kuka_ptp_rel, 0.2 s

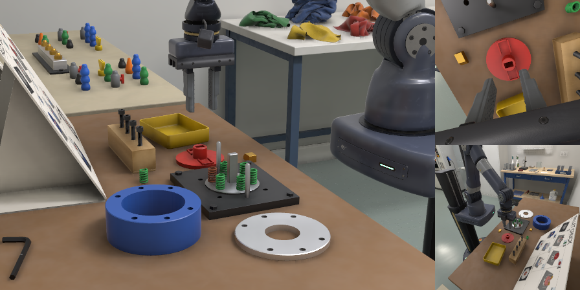R joints 22 28 100 0 52 -104, 423 -150 975, 0 0 -100, 99 -14 0, 34. Torso joints 538. Base. Camera 1043 947 1329, -48 -81 -33, -86 51 0

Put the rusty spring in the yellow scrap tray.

PTP_REL {A1 -4.52, A2 -2.10, A3 0.59, A4 -0.08, A5 1.41, A6 4.55}
GRIP(28.7)
